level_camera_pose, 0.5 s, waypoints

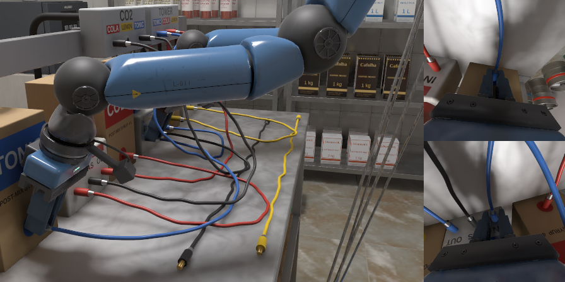R -136 312 994, -42 91 -1, -25 -13 -96, 21. L -250 314 577, -40 91 10, -25 0 -97, 13. Base. Camera 364, 0 31 95, 100 0 0
R466578498458591499475487404021 L437579394460591510475500403013 B500500500

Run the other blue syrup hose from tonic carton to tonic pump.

R465579498456590499475487404021 L437579394460591510475500403000 B501500498
